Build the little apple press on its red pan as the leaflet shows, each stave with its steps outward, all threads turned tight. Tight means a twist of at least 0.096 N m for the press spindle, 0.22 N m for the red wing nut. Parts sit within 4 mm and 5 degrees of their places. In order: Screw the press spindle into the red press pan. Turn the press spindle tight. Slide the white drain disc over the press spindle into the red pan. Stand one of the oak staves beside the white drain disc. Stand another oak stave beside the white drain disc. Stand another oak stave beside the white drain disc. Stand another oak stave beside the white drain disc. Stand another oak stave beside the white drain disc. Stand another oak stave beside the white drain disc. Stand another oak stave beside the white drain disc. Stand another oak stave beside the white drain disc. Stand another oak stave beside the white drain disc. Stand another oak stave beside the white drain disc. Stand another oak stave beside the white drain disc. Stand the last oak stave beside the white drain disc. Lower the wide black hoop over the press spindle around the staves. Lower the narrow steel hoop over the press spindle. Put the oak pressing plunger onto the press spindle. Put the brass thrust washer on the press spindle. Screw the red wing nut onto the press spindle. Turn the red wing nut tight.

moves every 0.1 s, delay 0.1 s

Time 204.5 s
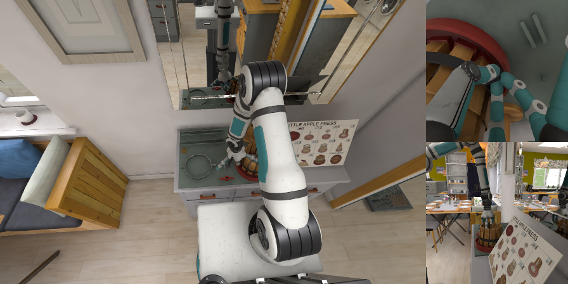C556 R528731375515599506489495599007t500492646i617462625m506511647r492511647l389463630e524571344

R500497499t500500499r499501499
R500493499t500498499m501503499r499502499
R500487498t500497500m501503500r499503500
R500476498r499502500
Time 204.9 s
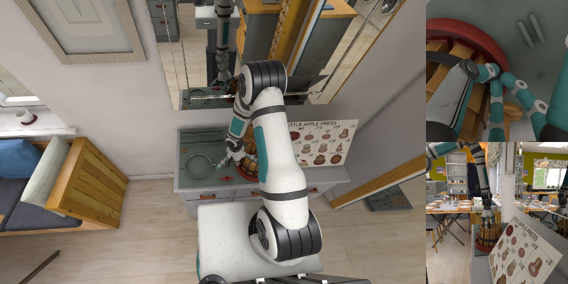C556 R528729375515599506489495599010t500490645i617462625m507512646r491512646l392464631e524568342

R500466499t500496501i498501502m501501501r500501501l497499498
R500457499t500496501i497501503m502500501r501499501
R498456498l499500500
R487474498m501499500
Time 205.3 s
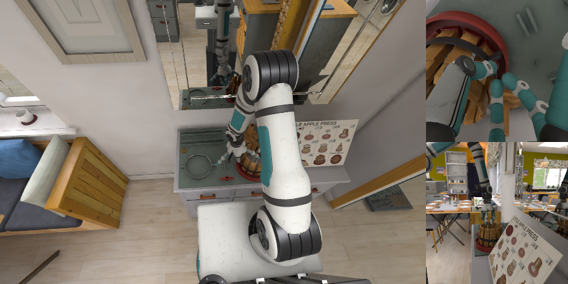C556 R527713375515599507489495599015t500486646i613463629m509514647r490514647l389463630e525555332

R474497498l500501501
R459510499499500502500l499500500
R449513499499500504500
R445513498499501505500l498499499
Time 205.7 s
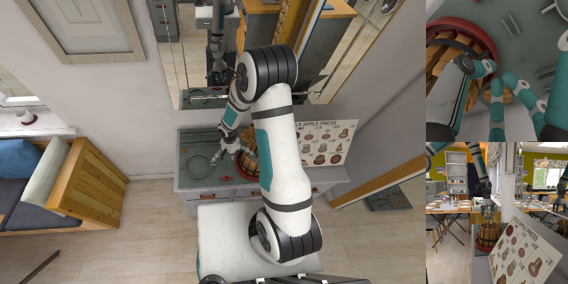C556 R513712375513599506489496599015t500485646i612464630m509513647r491513647l389464630e515557332

R444513496498501505500
R445514497498501506500
R446515498498501507500
R453516498498500506500l499500499
